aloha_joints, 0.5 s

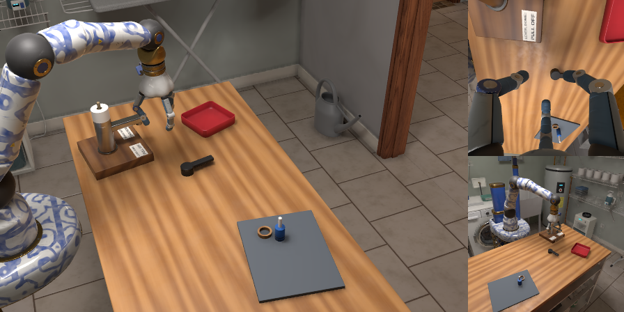R joints 9 24 35 89 -14 71 46, 509 141 1010, 1 0 -100, 96 -29 1, 64, tips 0 -40 147, 34 20 147, -35 20 147. Torso joints 474. Base. Camera 238 -1134 1847, 28 75 -60, 93 -38 -3
[0.149, 0.412, 0.610, 1.557, -0.249, 1.244, 0.796, 0.45, 0.000, -0.040, 0.147, 0.034, 0.020, 0.147, -0.035, 0.020, 0.147, 0.474, 0.000, 0.000, 0.000]

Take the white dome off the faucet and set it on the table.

[-0.016, 0.232, 0.613, 1.645, -0.140, 1.307, 1.334, 0.45, 0.000, -0.041, 0.147, 0.035, 0.020, 0.147, -0.035, 0.020, 0.147, 0.474, 0.000, 0.000, 0.000]
